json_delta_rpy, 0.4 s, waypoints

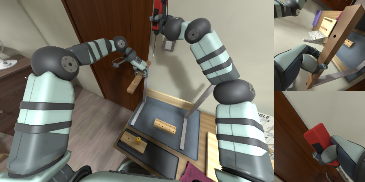R 707 -13 729, 64 76 -10, 77 -64 4, 6, tips 16 28 100, 17 50 102, 5 43 101, -10 51 101. L 580 24 480, 28 -10 -95, 33 94 -1, 23, tips 12 -19 104, 19 -55 105, 4 -55 105, -8 -36 47. Base. Head 6 48. Camera 136 8 823, 66 6 -74, 10 -100 0

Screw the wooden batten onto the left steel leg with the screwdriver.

{"right": {"position": {"x": 3.5, "y": 3.6, "z": -2.8}, "rotation": {"roll": -0.2, "pitch": 0.1, "yaw": 0.0}, "grip": 0.00, "thumb": {"thumb_x": 4.6, "thumb_y": 34.0, "thumb_z": -19.0}, "index": {"index_x": -0.5, "index_y": -22.2, "index_z": -10.1}, "middle": {"middle_x": -0.2, "middle_y": -4.6, "middle_z": -2.3}, "ring": {"ring_x": 0.3, "ring_y": -3.6, "ring_z": -1.1}}, "left": {"position": {"x": -0.5, "y": -0.1, "z": 0.6}, "grip": 0.10, "thumb": {"thumb_x": 7.7, "thumb_y": -47.1, "thumb_z": -28.1}, "index": {"index_x": -2.1, "index_y": 25.4, "index_z": -12.1}, "middle": {"middle_x": 0.1, "middle_y": 24.3, "middle_z": -14.1}, "ring": {"ring_x": 0.0, "ring_y": 0.0, "ring_z": -0.1}}, "base": {"forward": -0.1, "left": 0.0, "turn_left": 0.0}}
